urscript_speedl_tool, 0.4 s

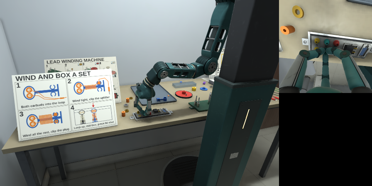R 33 432 740, 0 100 0, 99 0 -11, 6, tips 0 -11 151, 9 5 151, -12 7 151. Base. Camera 468, 0 40 92, 100 -1 0

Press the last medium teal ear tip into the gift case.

speedl(in_tool([0.002, 0.001, 0.013, 0.00, 0.00, 0.00]), a=5)
rq_move(255)
set_thumb([0.000, 0.000, 0.000])
set_index([0.001, 0.003, 0.002])
set_middle([0.000, 0.000, 0.000])
set_base([0.000, 0.000, 0.000])
